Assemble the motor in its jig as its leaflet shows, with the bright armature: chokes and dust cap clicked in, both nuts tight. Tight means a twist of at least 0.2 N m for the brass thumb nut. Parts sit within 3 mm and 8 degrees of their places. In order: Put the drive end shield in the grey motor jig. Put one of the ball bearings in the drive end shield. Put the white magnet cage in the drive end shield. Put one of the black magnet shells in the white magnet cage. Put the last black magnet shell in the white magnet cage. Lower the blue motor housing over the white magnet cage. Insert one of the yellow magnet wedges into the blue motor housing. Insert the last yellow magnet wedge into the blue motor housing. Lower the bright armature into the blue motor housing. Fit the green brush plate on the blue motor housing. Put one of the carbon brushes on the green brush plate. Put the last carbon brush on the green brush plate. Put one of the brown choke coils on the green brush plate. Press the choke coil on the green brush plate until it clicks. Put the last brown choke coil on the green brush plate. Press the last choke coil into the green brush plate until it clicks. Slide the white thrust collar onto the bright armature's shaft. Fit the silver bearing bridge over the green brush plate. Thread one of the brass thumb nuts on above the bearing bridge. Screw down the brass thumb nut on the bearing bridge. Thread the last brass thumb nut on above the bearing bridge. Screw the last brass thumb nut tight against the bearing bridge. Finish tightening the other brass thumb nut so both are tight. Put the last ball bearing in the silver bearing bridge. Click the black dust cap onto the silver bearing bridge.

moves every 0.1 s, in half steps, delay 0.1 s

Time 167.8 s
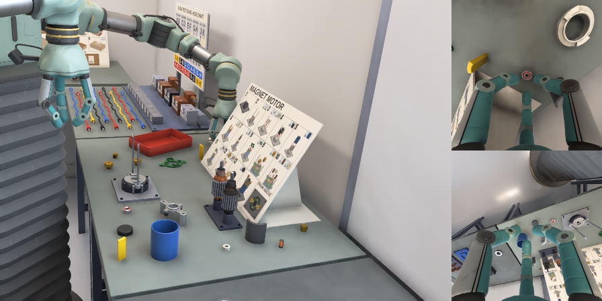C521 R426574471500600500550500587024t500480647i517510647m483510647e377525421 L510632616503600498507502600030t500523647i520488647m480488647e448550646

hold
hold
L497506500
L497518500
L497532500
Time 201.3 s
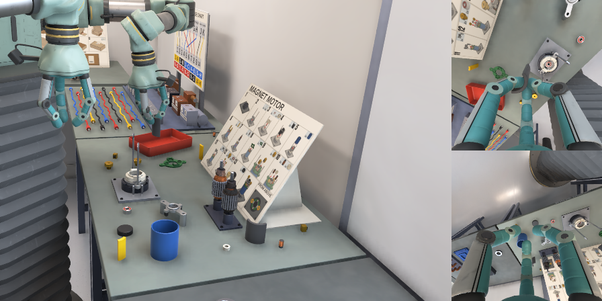C521 R426574471500600500550500587024t500480647i517510647m483510647e378525421 L457597547515599505487507401003t500508646i510494647m492496646e466531614

L423598436
L431594459
L450578477
L471554489500502500500
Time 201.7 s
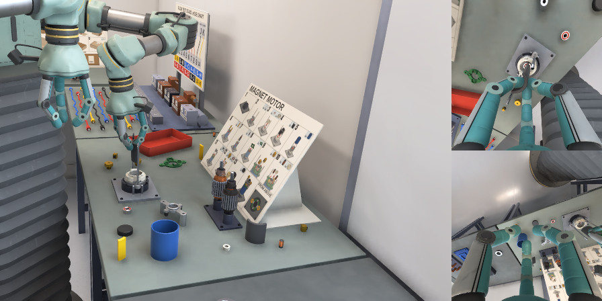C521 R426574471500600500550500587024t500480647i517510647m483510647e378525421 L445612536514599505486507401003t500508646i510494647m492496646e469542596

hold
hold
hold
L497498500
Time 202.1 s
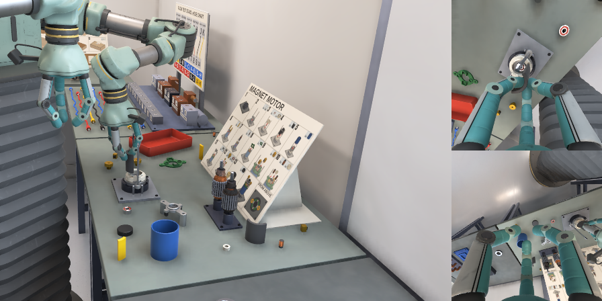C521 R426574471500600500550500587024t500480647i517510647m483510647e378525421 L443617536514599505486507401003t500508646i510494647m492496646e469547592

Li489507493
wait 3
L499498502
hold
hold
L497500500499502502500
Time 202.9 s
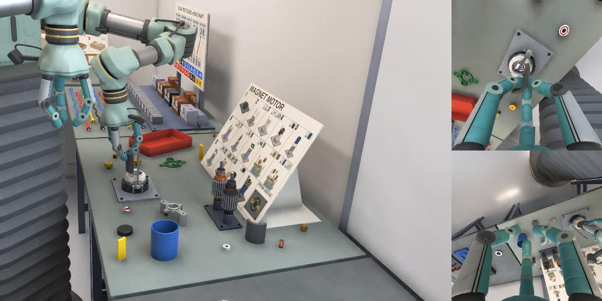C521 R426574471500600500550500587024t500480647i517510647m483510647e377525421 L443618536514599505485507401003t500508646i510494647m492496646e469547592

L497504500498504506500
L497506500
L497508500
L497508500
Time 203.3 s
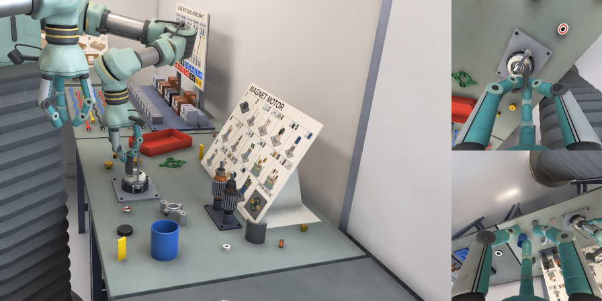C521 R426574471500600500550500587024t500480647i517510647m483510647e377525421 L443619536512599504484506402003t500508646i510494647m492496646e469548594

L499510502
hold
L500504503
L500502503
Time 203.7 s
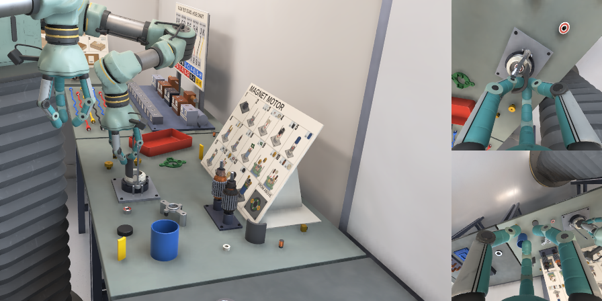C521 R426574471500600500550500587024t500480647i517510647m483510647e378525421 L443620536512599504484506402003t500508646i510494647m492496646e468550594

L503500502
L502500501
L499500502
hold
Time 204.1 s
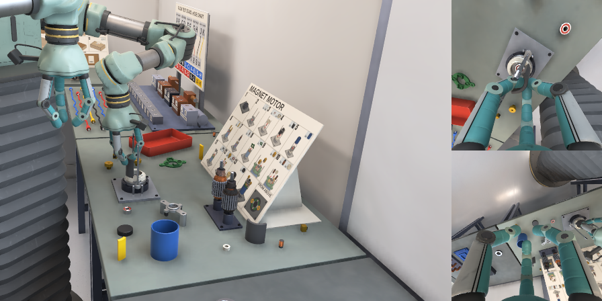C521 R426574471500600500550500587024t500480647i517510647m483510647e378525421 L443621536512599504484506402003t500508646i510494647m492496646e468550594

hold
Lt500498499i495504497m503500499
Lt500499500i500500501m500500501
Lt500502500i501499500m499499500
Lt500503500i502499500m497498500
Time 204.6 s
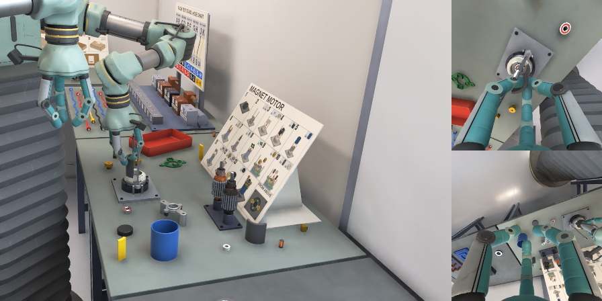C521 R426574471500600500550500587024t500480647i517510647m483510647e378525421 L443621536512599504484506402004t500509646i510493647m492496646e468550594

Lt500504500i503498499m496497500
Lt500506500i504497499m494496500
Lt500505500i503499499
Li502500500
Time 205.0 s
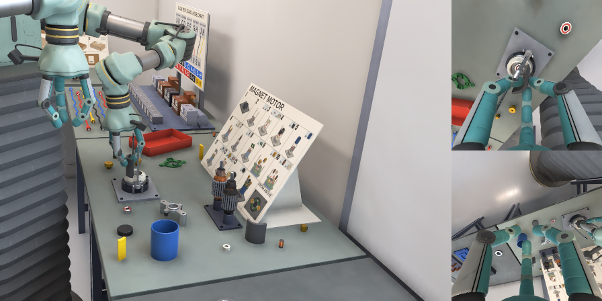C521 R426574471500600500550500587024t500480647i517510647m483510647e378525421 L443621536512599504484506402013t500513646i513491646m488493646e468550595

Lm499499501
Lt500501501
L498490499
L498478499
L497452500
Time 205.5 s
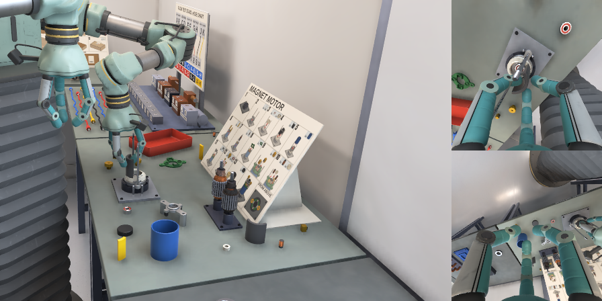C521 R426574471500600500550500587024t500480647i517510647m483510647e378525421 L443621536512599504484506402019t500517647i515491646m485492647e468550595

L497422500498502503500
L499398502497502508500t500503500i502499500m497498500
L499384502495500514500
L499392502495500518500m498499500
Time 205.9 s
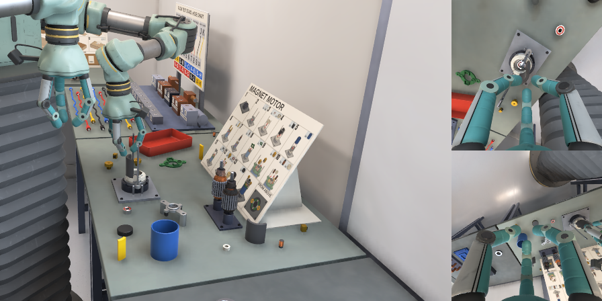C521 R426574471500600500550500587024t500480647i517510647m483510647e378525421 L443611536510599503483505402020t500518647i516491646m485491647e469543596

L499414502496500517500
L499444502496500512500
L499470502
hold
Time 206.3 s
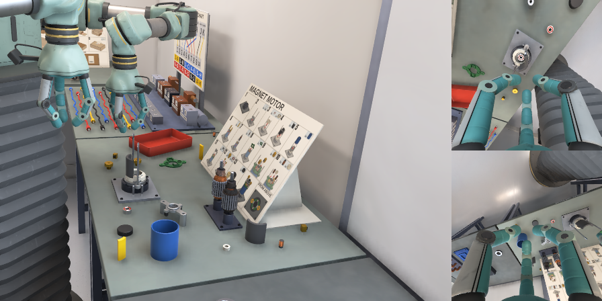C521 R426574471500600500550500587024t500480647i517510647m483510647e377525421 L443596536502600500483501402024t500520647i517490646m483490647e469536600

hold
hold
hold
B501499505
B502497515
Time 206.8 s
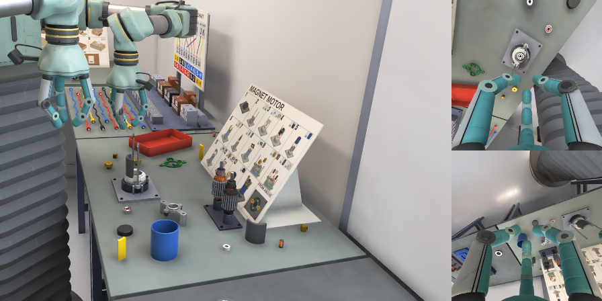C521 R426574471500600500550500587024t500480647i517510647m483510647e378525421 L443595536500600500483500401024t500520647i517490646m483490647e469535601

L498498499 B503495526
B504493536
B506491545
B507489554
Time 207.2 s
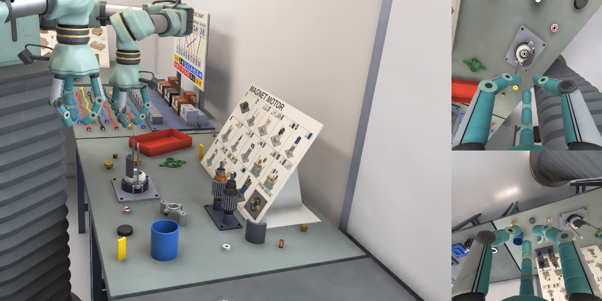C521 R431574475500600500544500590024t500480647i517510647m483510647e386525421 L444595541500600500490500401024t500520647i517490646m483490647e465535607

B508488562
B509487569
B510486574
B510485577
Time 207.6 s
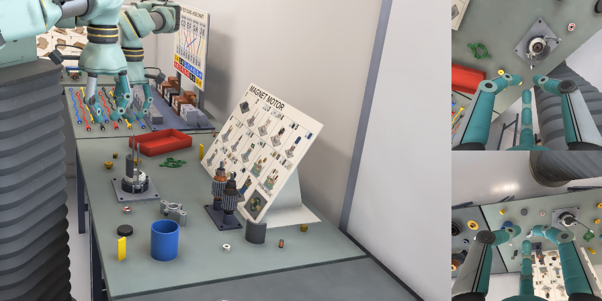C521 R445574487500600500524500597024t500480647i517510647m483510647e416525427 L444595555501600500510500401024t500520647i517490646m483490647e449535626

B511484580
B511484581
B511485581
B510485579
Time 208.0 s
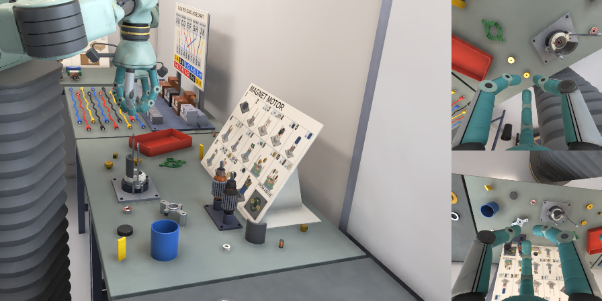C521 R456574503500600500504500600024t500480647i517510647m483510647e436525436 L441595568500600500531500405024t500520647i517490646m483490647e433535638

B510486576
B509487570
B509488564
B507488557
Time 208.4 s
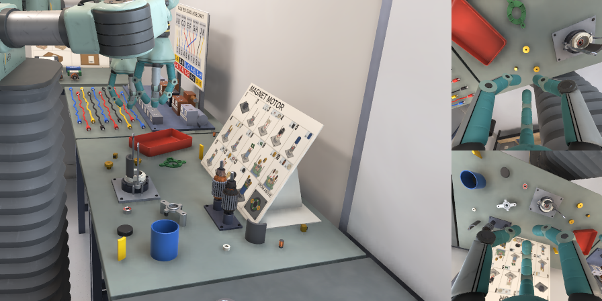C521 R464574522500600500481500598024t500480647i517510647m483510647e460525453 L434595583500600500551500414024t500520647i517490646m483490647e411535649

B506490549
B505492540
B504494529
B502496519
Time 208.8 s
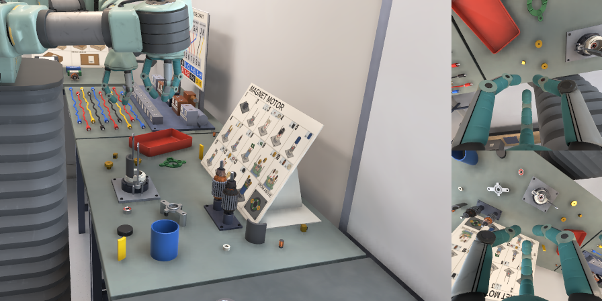C521 R467574535500600500467500594024t500480647i517510647m483510647e473525466 L428595591500600500564500423024t500520647i517490646m483490647e396535653

hold
hold
hold
hold
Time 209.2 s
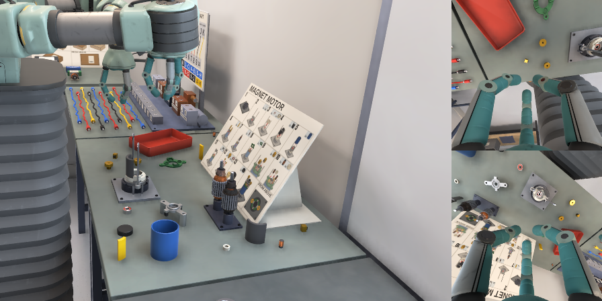C521 R467574538500600500464500593024t500480647i517510647m483510647e476525469 L427595593500600500566500425024t500520647i517490646m483490647e392535653

hold
R508498489500498500500 L514498500500490500500
R522498476 L534498504500478500500
R545498453500494500500 L568498511500458500500
